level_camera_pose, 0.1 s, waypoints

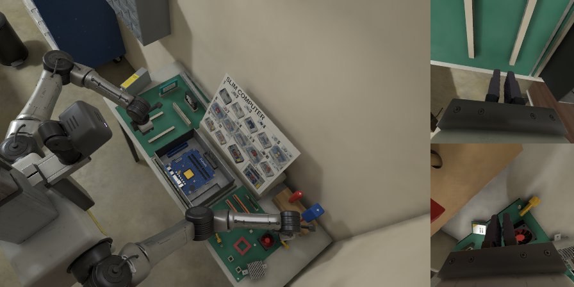R 366 1219 211, 8 100 2, 13 0 -99, 8. L -224 1171 628, 0 100 0, 61 0 -79, 12. Base. Camera 1254, 7 90 44, 100 -8 0
R591805303508600502513500401008 L444793407500600500561500421012 B500500500

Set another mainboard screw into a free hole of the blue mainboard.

R591808302502600500513500401007
